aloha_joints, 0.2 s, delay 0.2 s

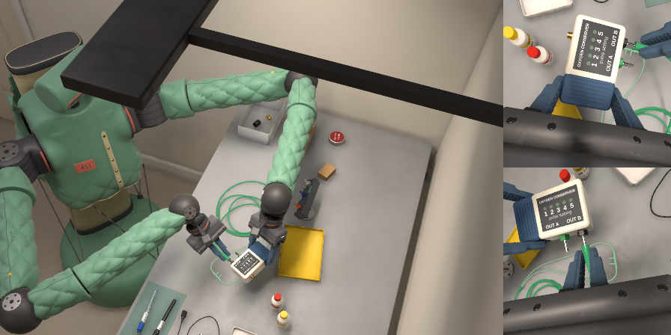R joints 95 19 -83 114 -116 81 89, 695 174 127, 51 29 -81, 20 -95 -22, 9. L joints 116 59 -107 109 110 -69 146, 755 267 138, 16 -34 -93, -98 -17 -11, 69. Torso joints 446. Camera 1411 -224 1630, -50 34 -79, 55 83 1
[2.022, 1.024, -1.864, 1.908, 1.919, -1.212, 2.557, 0.63, 1.657, 0.340, -1.449, 1.997, -2.022, 1.409, 1.551, 0.08, 0.446]

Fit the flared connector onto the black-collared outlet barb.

[2.013, 1.020, -1.853, 1.901, 1.952, -1.237, 2.498, 0.53, 1.619, 0.365, -1.421, 1.982, -2.041, 1.334, 1.536, 0.00, 0.447]
